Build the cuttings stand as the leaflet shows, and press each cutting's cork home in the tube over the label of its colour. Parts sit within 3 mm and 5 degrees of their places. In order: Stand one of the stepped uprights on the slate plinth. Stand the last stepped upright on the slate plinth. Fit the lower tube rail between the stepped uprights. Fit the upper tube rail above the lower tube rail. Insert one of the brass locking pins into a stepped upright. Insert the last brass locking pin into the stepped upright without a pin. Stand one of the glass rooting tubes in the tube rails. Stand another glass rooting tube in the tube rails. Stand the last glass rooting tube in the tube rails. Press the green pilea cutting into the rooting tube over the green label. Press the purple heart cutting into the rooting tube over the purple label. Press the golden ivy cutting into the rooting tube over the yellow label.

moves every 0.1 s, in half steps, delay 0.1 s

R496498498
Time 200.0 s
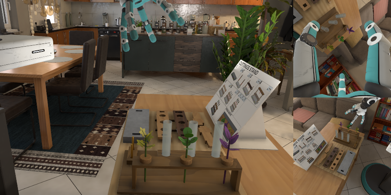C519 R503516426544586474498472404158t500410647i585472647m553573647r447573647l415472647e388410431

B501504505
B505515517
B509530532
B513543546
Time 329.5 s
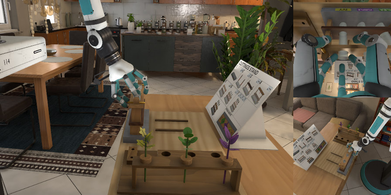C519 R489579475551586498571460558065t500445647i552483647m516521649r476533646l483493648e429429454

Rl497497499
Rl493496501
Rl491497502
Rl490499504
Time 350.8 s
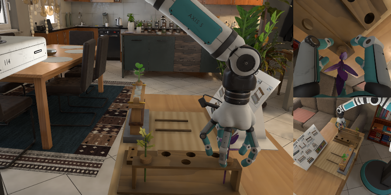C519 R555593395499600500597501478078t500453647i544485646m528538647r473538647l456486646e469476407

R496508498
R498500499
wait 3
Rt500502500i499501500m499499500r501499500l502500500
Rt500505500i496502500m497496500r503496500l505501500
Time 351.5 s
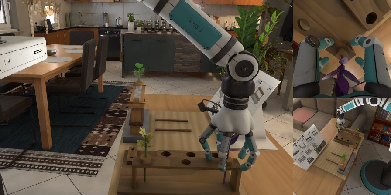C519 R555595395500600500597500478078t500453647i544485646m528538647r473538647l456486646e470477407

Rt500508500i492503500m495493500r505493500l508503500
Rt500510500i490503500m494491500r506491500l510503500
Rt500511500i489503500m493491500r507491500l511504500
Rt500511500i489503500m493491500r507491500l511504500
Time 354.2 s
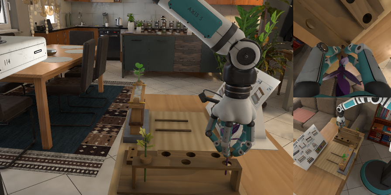C519 R555588395500600500597500478025t500479644i520494645m512517644r488516644l481494645e468472407

R496434498
R496406498
R495398502i470507479r518477480
R491392509500498500500
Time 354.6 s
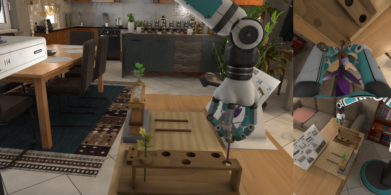C519 R555573395500600500597500478025t500479644i520494645m512517644r488516644l481494645e466464408

R484394521
R472404538500494500500
R460418554499490502500
R449440569499488502500
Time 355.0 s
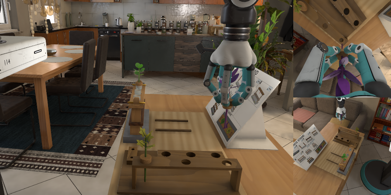C519 R551552402500600500598499481025t500479644i520493645m512516644r489516644l481494645e458450411

R441462581502488501500
R438482586502486501500
R438494588500486500500
R435502589500486500500
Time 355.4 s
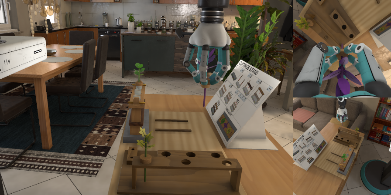C519 R539546419500600500600500490025t500479644i520493645m512516644r489516644l481494645e449437418

R435502589502486501500
R436502587502486501500
R436502587502486501500
R436502587500486500500
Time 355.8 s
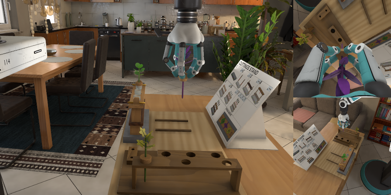C519 R526547439501600500600499501025t500479644i520493645m512516644r489516644l481494645e441430426

R436502587499486502500
R436502587501486503500
R436502587502486501500
R438502588502486501500
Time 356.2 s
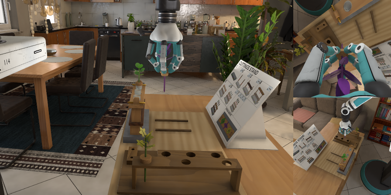C519 R513547459500600499599500511025t500479644i520493645m512516644r489516644l481494645e434426433

R436502587502486501500
R436502587502486501500
R436504587500486500500
R437508585500486500500
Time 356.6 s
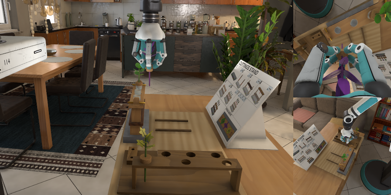C519 R499549481500600499597500523025t500479644i520493645m512516645r489516644l481494645e427424442

R442512579502486501500
R461526552
R479536526502496501500
R492526507
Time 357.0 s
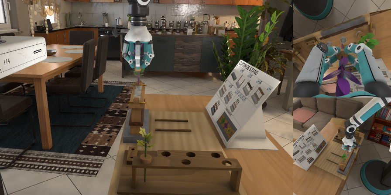C519 R491553493500600499596500529025t500479644i520493645m512516645r489516644l481494645e426425447

R496508500
hold
Rm484476481r517477481l529508479
R499502497
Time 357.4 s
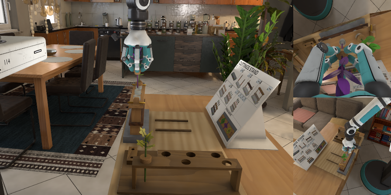C519 R491556494500600500596500529025t500479644i520493645m512516645r489516644l481494645e427426449

R502520496502500501500
R502542496503500503500
R501552498503500503500
R499554497
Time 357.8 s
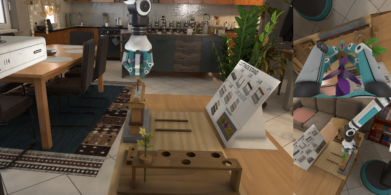C519 R491562493498600501596502530025t500479644i520493645m512516645r488516644l481493645e430428450

R497546497
R497536497
R499526497
R499522497
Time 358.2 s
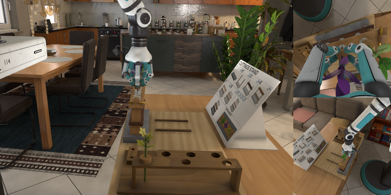C519 R491572493498600501596502530025t500479644i520493645m512516645r488516644l481493645e435434454

R498516499
R498512499
R496508498
R497504497
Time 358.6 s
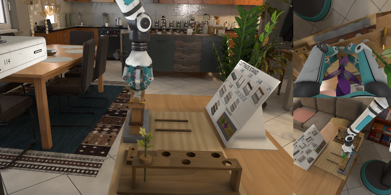C519 R491575494498600501596501530025t500479644i520493645m512516645r488516644l481493645e436435454

hold
hold
R497494497
R497486497
R497486497
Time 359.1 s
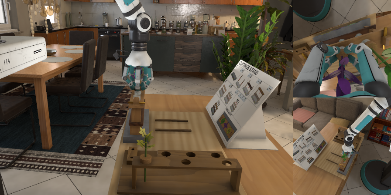C519 R491574493498600501596502530025t500479644i520493645m512516645r488516644l481493645e436435454

Ri469508478l529509479
hold
R498496499
R498498499t500516492i476506485m487481487r514483487l523507486
R498502499t500505497i491502496m495493496r505494496l508503496
R498508499t500499500i500500501m500500501r499500500l500500501
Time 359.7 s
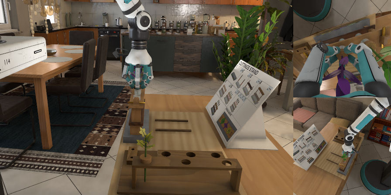C519 R491573493498600501596501530025t500479645i520493645m512516645r488516644l481493645e436435454

Ri500500499m500501500l499500500
Ri500500499m500500499r500500499
Rt500500499i500500499m500500499r500500499l500500499
Rt500498499i501500499m501501499r499502499l499500499
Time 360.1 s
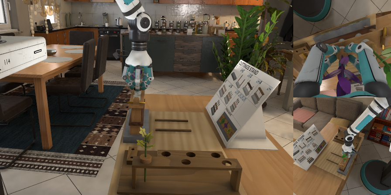C519 R491574494498600501596501530029t500477645i523493645m513518645r487517645l479493646e436435454

Rl498499499
hold
Rt500501500l499500500
Rt500499501i502499501m502502501r498502501l497499501
Rt500495502i505498502m504505502r496505502l494499502
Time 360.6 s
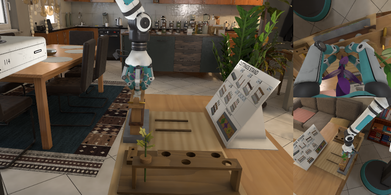C519 R491574494498600501596501530032t500475644i523492644m514519645r486519644l477492645e436435454

R499490497t500491502i509497502m506508502r494508502l491497502
R499482497t500489501i511497501m507510501r493510501l489497501
R497476497t500488501i512496501m507510501r493510501l488496501
R497476497t500488500i512496500m507510500r493510500l488496500
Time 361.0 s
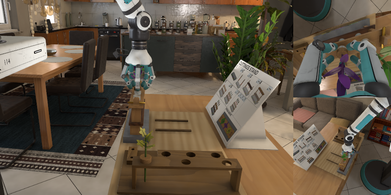C519 R491573493498600501596501530050t500467646i531490646m520526646r480527646l469490647e436434454

R498474499t500490500i510497500m506508500r494508500l490497500
R498470499
R498450499m502503500
R497430497
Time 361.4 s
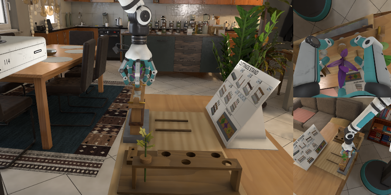C519 R491568494498600501596501530075t500454646i544486647m527537647r473537646l456486647e433432452

R497410497
R498398495
R501400478499504502500
R503416455499506502500
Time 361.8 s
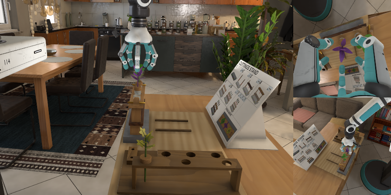C519 R491547493498600502596501529078t500453646i545486647m528538647r472538646l455486647e423422445

R506456424500510500500
R508496400498516499500
R510518392498518499500
R510520392498516499500
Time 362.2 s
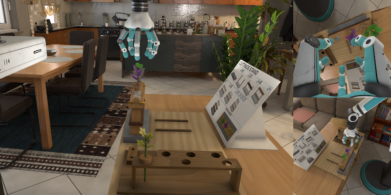C519 R492540479498600502598501522078t500453646i545486647m528538647r472538646l455486647e420419438

R510520392498516499500
R511520390498516499500
R511520390498516499500
R511520390498516499500
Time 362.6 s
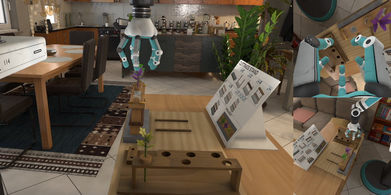C519 R494545456499600501599501510078t500453646i545486647m528538647r472538646l455486647e420418431

R511520390499518497500
R508522391499518497500
R508520391498516499500
R511520390498516499500
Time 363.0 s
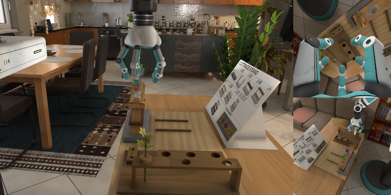C519 R496549433500600501600500497078t500453646i545486647m528538647r472538646l455486647e422418423

R511520390498516499500
R510522392498516499500
R510526397498516499500
R510532406498516499500
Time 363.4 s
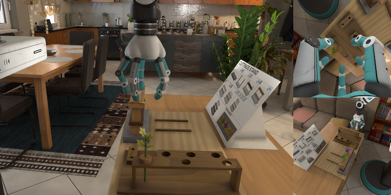C519 R498554410500600501599500486078t500453646i545486647m528538647r472538646l455486647e426420415

R505542436498510499500
R501546470
R497530492
R498510499
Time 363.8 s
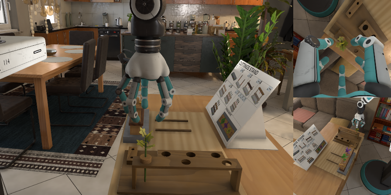C519 R500563396500600501598500478078t500453646i545486647m528538647r472538646l455486647e433424409

hold
hold
hold
hold
hold
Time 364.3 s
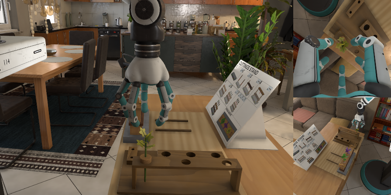C519 R500564396500600500598500478078t500453646i545486647m528538647r472538646l455486647e434425409

R499500502
hold
R498498499
hold
hold
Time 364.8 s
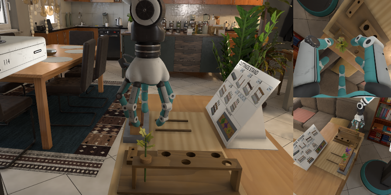C519 R500565396500600500598500478078t500453646i545486647m528538647r472538646l455486647e434425409

R496528498500502500500
R497560497
R499578497
R499580497
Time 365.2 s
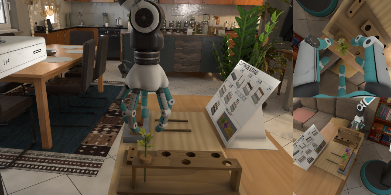C519 R500571396500600500597500477078t500453646i545486647m528538647r472538646l455486647e438428408

R496580498
R496576498
R497562501
R497546501
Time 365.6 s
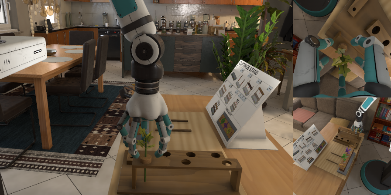C519 R500588396500600500597500477078t500453646i545486647m528538647r472538646l455486647e448438406

R498524499
hold
hold
hold
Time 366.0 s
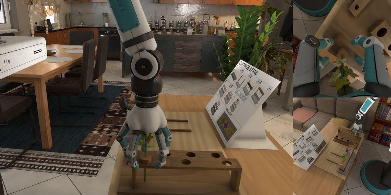C519 R500595396500600500597500477078t500453646i545486647m528538647r472538646l455486647e452442405

Rt500501500i498500500m499499500r501499500l502501500
Rt500505500i495501500m497496500r503496500l505502500
Rt500508500i492503500m495493500r505494500l508503500
Rt500510500i490503500m493491500r506492500l510503500
Rt500511500i489504500m493491500r507491500l511503500
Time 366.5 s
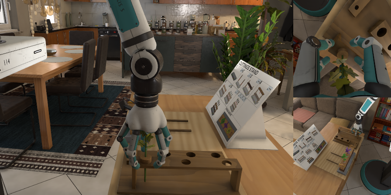C519 R500594396500600500597500477069t500457646i541487647m525534647r475534646l460487647e452442405

Rt500511500i489504500m493491500r507491500l511503500
Rt500511500i489504500m493491500r507491500l511504500
Rt500511500i489504500m493490500r507491500l511504500
Rt500503500i498500499m499498499r502497500l502501499
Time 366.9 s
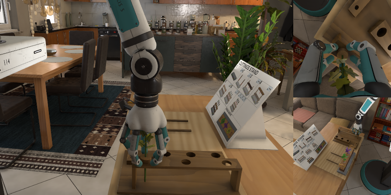C519 R500594396500600500597500477042t500471647i528491647m517524647r483524647l472491647e452442405

Rt500507497i489503495m493490495r506491496l511503495
Rt500516492i477507487m486481487r513482488l523507487
Rt500524486i468510479m480473479r519474479l532510479
Rt500523486i469510479m481474479r518475479l532510478
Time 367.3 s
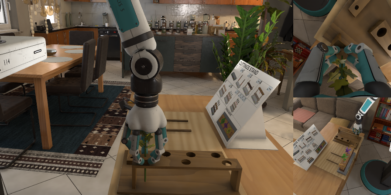C519 R500594396500600500597500477026t500478645i520493645m512517645r488517645l480493645e452442405

hold
hold
R498476499
R498452499
R498430499
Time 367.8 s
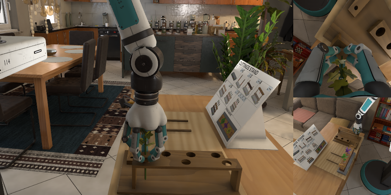C519 R500591396500600500597500477025t500479645i519494645m512516645r488517645l480494645e451441405

R498418499
R497406501
R497396503
R497394512500498500500
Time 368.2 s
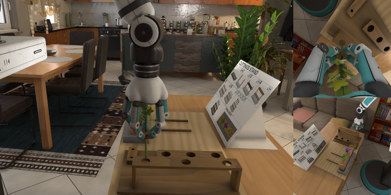C519 R500573396501600500597499477025t500479645i519494645m512516645r488517645l480494645e441431408

R496396522500496500500
R493408543499492502500
R491422564499488502500
R486444584500484500500
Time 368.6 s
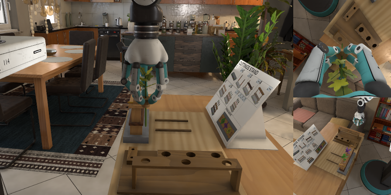C519 R499553403501600499598499482025t500479645i519494645m512516645r488517645l480494645e427420412

R484464596502482501500
R486484603502480501500
R485496605502480501500
R483504604500480500500
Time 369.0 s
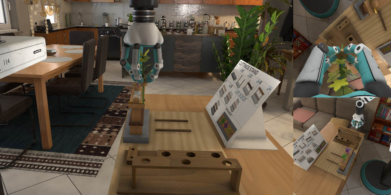C519 R497546424501600499600499495025t500479645i519494645m512516645r488517645l480494645e420417420

R483506604500478500500
R483506604502478501500
R484504603502480501500
R484504603502480501500
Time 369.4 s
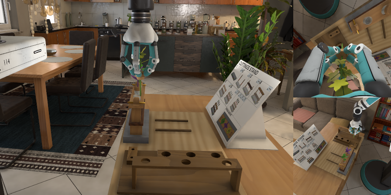C519 R494548447500600499599500511025t500479645i519494645m512516645r488517645l480494645e420417427

R484506603502480501500
R485510601503480499500
R486514593503482499500
R489528563502488501500
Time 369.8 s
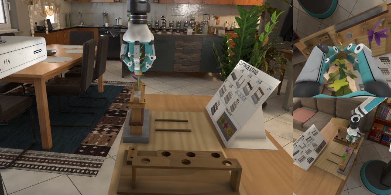C519 R492550469500600499597500525025t500479645i519494645m512516645r488517645l480494645e422419436

R495536531502494501500
R497526507
R498508499
hold
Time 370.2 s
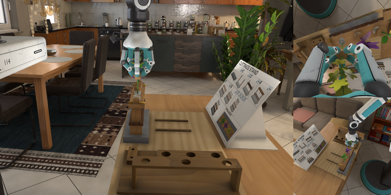C519 R491556476500600499596500529025t500479645i519494645m512516645r488517645l480494645e426423441

hold
Ri470509479m482474479r517475480l532511477
hold
R497510497
R497530497499500502500
